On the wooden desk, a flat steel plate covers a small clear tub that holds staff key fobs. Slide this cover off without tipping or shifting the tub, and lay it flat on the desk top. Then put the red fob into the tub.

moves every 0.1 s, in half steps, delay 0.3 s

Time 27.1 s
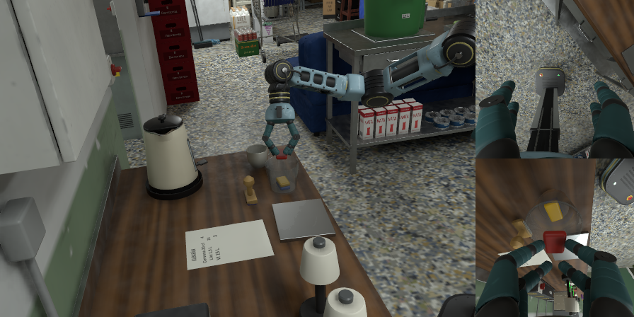C526 R516638526495590456599500488028t518478631i519522631m481513629r481488629e592610560 L617591428500600500420500560112t519566631i519434631m481434631r481566631e690538404

R504532505
R504544505
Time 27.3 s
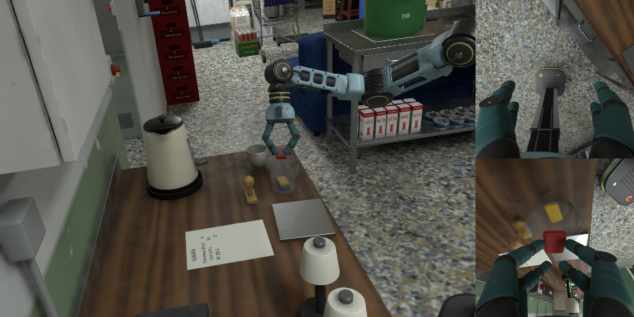C526 R516638526495590457599500488028t519478631i519522631m481514629r481487629e592610560 L617591428500600500420500560112t519566631i519434631m481434631r481566631e690538404

R503542503
R503536501
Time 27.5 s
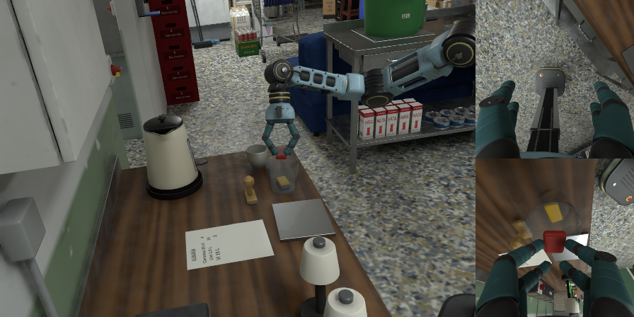C526 R516639526495590457599500488028t519478631i519522631m481515630r481487629e593610560 L617591428500600500420500560112t519566631i519434631m481434631r481566631e690538404

R503530501
R504520501
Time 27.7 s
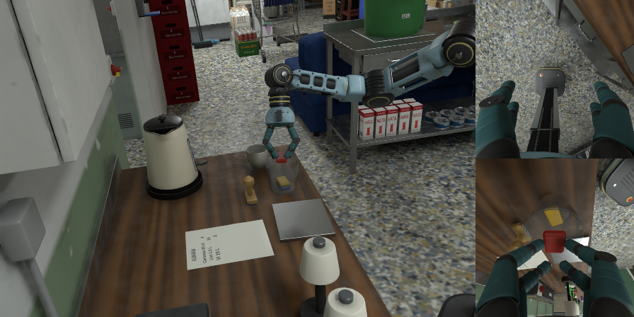C526 R516643527495590457599500488028t519478632i519522631m481515630r481486629e593611560 L617591428500600500420500560112t519566631i519434631m481434631r481566631e690538404

R504510501
R504502501501500502500
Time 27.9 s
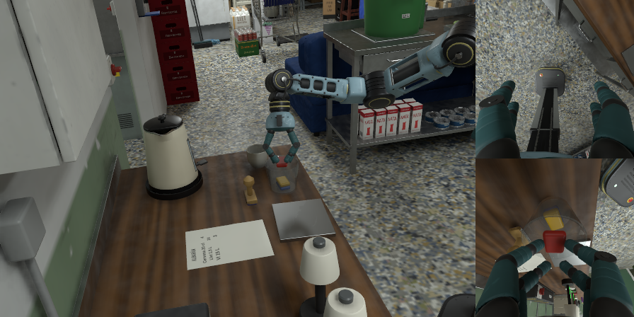C526 R516646527495590457599500488028t519478632i519522631m481515630r481486629e594612560 L617591428500600500420500560112t519566631i519434631m481434631r481566631e690538404

hold
hold
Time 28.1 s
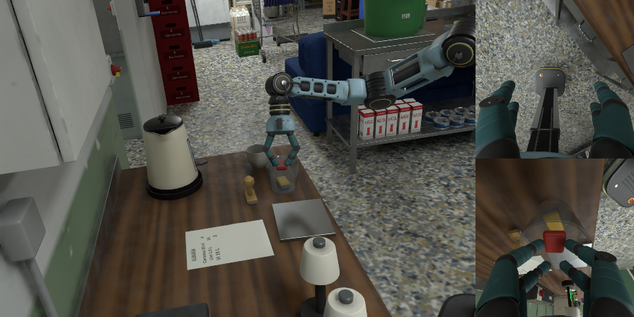C526 R516648527495590457599500488028t519478632i519522631m481515630r481486629e594612560 L617591428500600500420500560112t519566631i519434631m481434631r481566631e690538404

hold
Rt500502499i500497499
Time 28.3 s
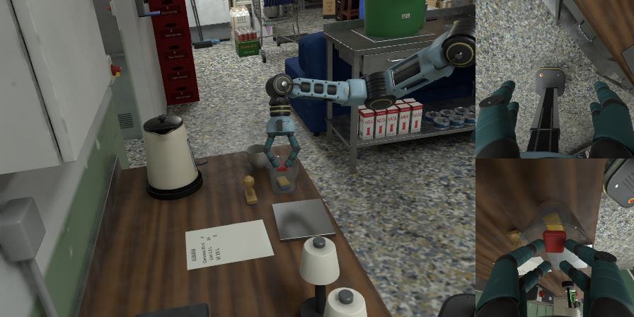C526 R516648527495590457599500488028t519478632i519522631m481515630r481486629e594612560 L617591428500600500420500560112t519566631i519434631m481434631r481566631e690538404

Rt500501500i500501500
Rt500498500i500502500m500502500r500498500
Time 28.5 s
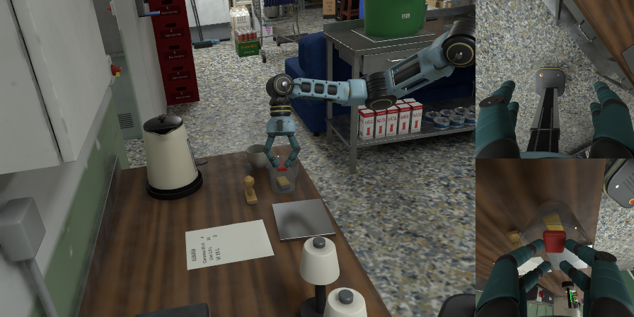C526 R516648527495590457599500488028t519478632i519522631m481515630r481486629e594613560 L617591428500600500420500560112t519566631i519434631m481434631r481566631e690538404

Rt500495500i500504500m500505500r500495500
Rt500494500i500506500m500509501r500490501
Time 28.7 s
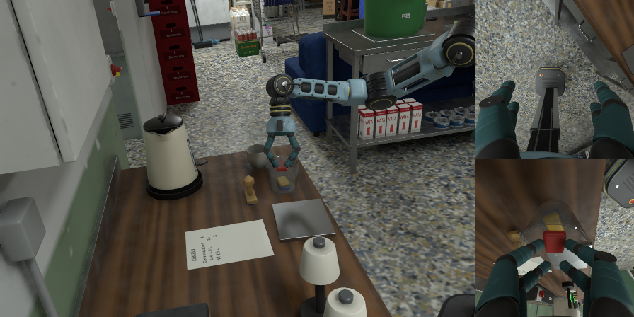C526 R516648527495590457599500488029t519477631i519523631m481515630r481486629e594613560 L617591428500600500420500560112t519566631i519434631m481434631r481566631e690538404

Rt500497499i500504500m500509501r500490501
Ri500501500m500507501r500492501
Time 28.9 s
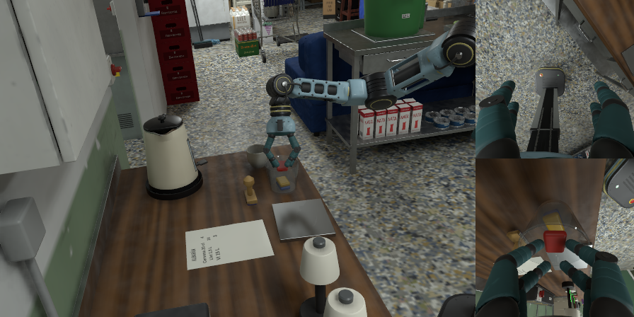C526 R516648527495590457599500488031t519476632i519524631m481516630r481486629e594613560 L617591428500600500420500560112t519566631i519434631m481434631r481566631e690538404

R502498499r500495501
R502486499m500503500r500497501
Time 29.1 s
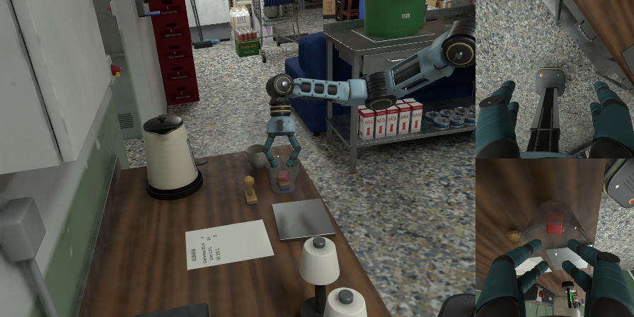C526 R516648527495590457599500488039t519472631i519528631m481522630r481479630e594613560 L617591428500600500420500560112t519566631i519434631m481434631r481566631e690538404

R502468499m500502500
R504448501
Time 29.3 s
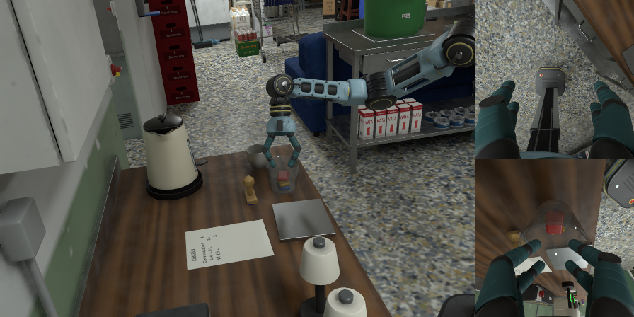C526 R516648527495590457599500488039t519473631i519528631m481525631r481475630e594613560 L617591428500600500420500560112t519566631i519434631m481434631r481566631e690538404

R506434500r500499500
R519422500t500488500i500512500m500513500r500487500
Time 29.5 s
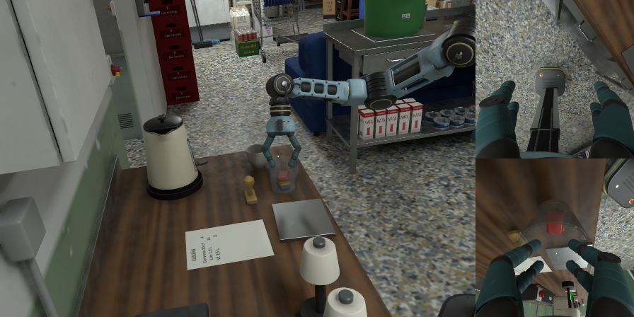C526 R516648527495590457599500488039t519473631i519527631m481526631r481474631e594612560 L617591428500600500420500560112t519566631i519434631m481434631r481566631e690538404

R535412500t500476500i500524500m500525500r500475500e506470532
R558408499t500466500i500534500m500534500r500465500e522464550
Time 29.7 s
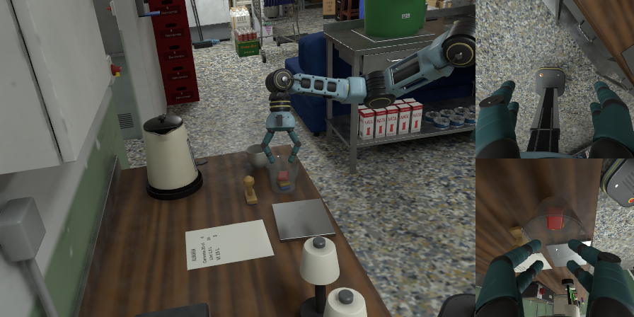C526 R516643527494590457599500488039t519473631i519527631m481527631r481474631e594612560 L617591428500600500420500560112t519566631i519434631m481434631r481566631e690538404

R579410497t500474500i500529500m500528500r500471500e536460562
R584422495i500519499m500518499r500481499e541464558
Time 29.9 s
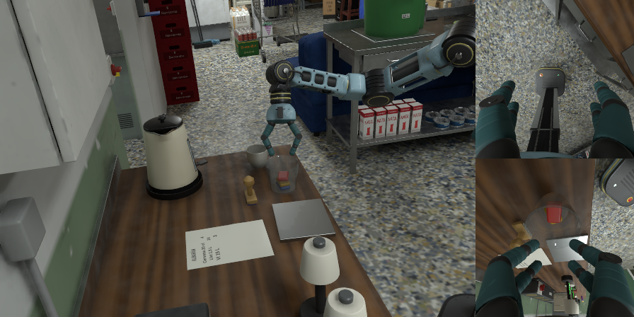C526 R518635527494590457599501488059t519461631i519537632m481537631r481464631e594610562 L616591428500600500420500560112t519566631i519434631m481434631r481566631e690538404

R576438495t500494500m500509499e538468547
R555458496e527476532
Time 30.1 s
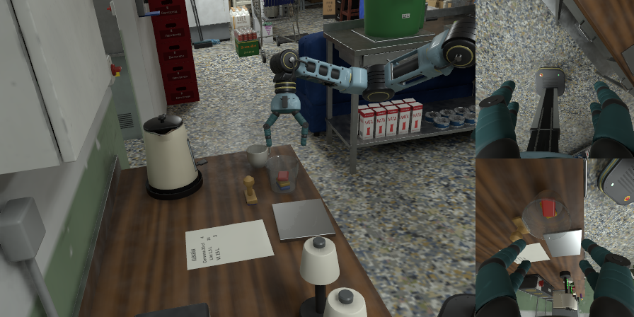C526 R522630527494590457599501488093t519444632i519553632m481553632r481447632e595608564 L616591428500600500420500560112t519566631i519434631m481434631r481566631e690538404

R532476496e514484517
hold
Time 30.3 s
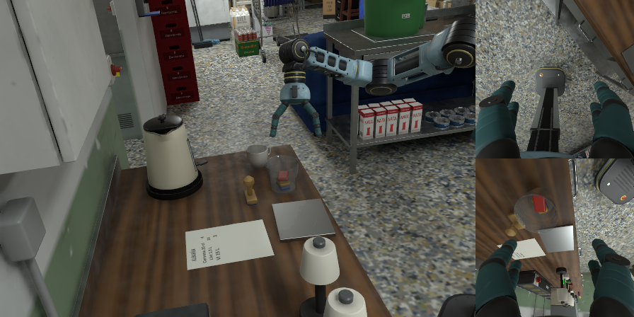C526 R529623526493590457599502487112t519436631i519564632m481564631r481436631e598605569 L617591428500600500420500560112t519566631i519434631m481434631r481566631e690538404

hold
hold
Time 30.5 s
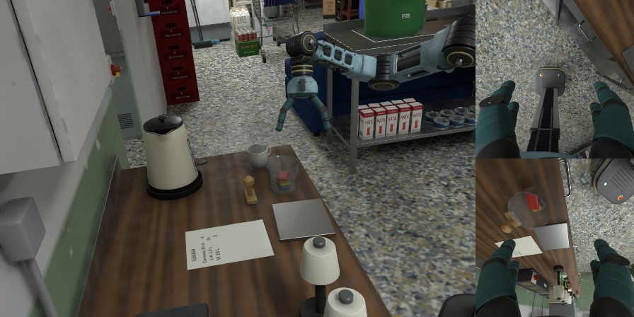C526 R533620526494590457599501488112t519434631i519566631m481566631r481434631e602602573 L617591428500600500420500560112t519566631i519434631m481434631r481566631e689538404

hold
hold
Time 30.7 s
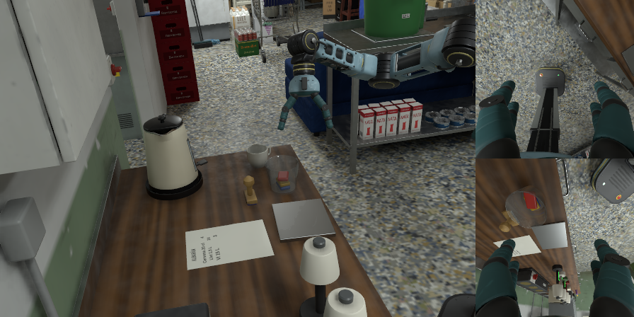C526 R534619526494590457599501488112t519434631i519566631m481566631r481434631e602602573 L617591428500600500420500560112t519566631i519434631m481434631r481566631e689538404

hold
hold
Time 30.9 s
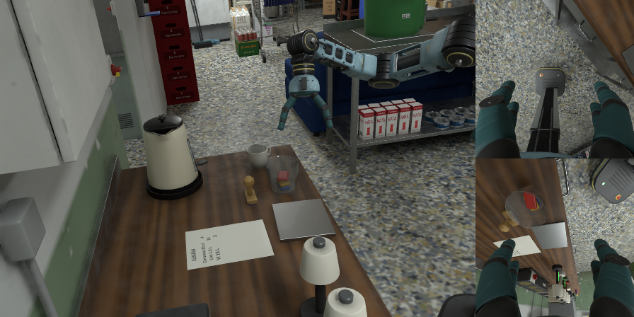C526 R534619526494590457599500488112t519434631i519566631m481566631r481434631e602602573 L617591428500600500420500560112t519566631i519434631m481434631r481566631e689538404

hold
hold
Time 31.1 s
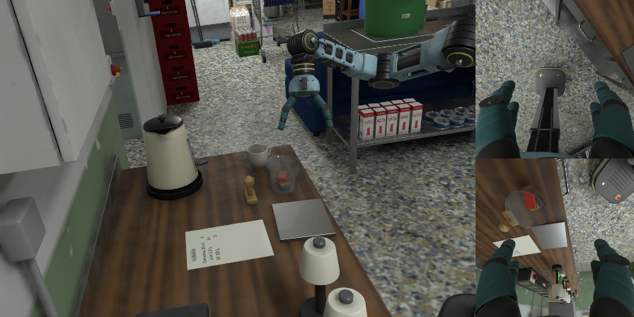C526 R534619526494590457599500488112t519434631i519566631m481566631r481434631e602602573 L617591428500600500420500560112t519566631i519434631m481434631r481566631e690538404

hold
hold
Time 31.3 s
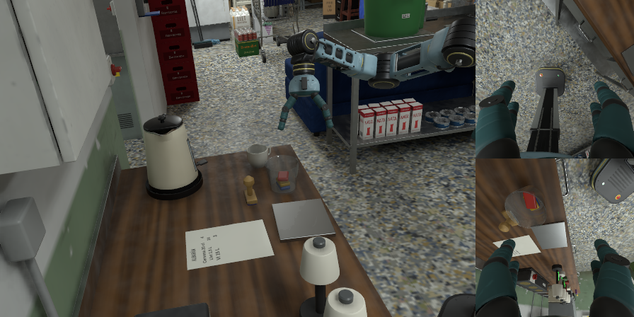C526 R534619526495590457599500488112t519434631i519566631m481566631r481434631e602602573 L617591428500600500420500560112t519566631i519434631m481434631r481566631e689538404

hold
hold
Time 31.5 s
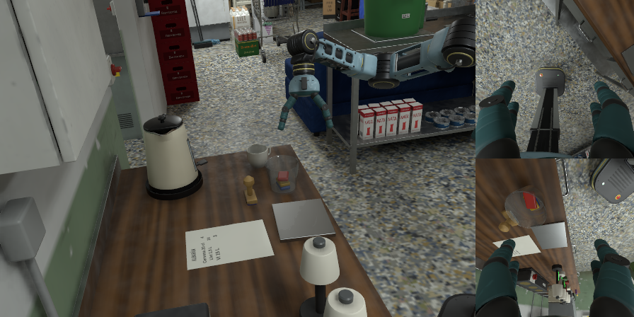C526 R534619526495590457599500488112t519434631i519566631m481566631r481434631e602602573 L617591428500600500420500560112t519566631i519434631m481434631r481566631e689538404

done
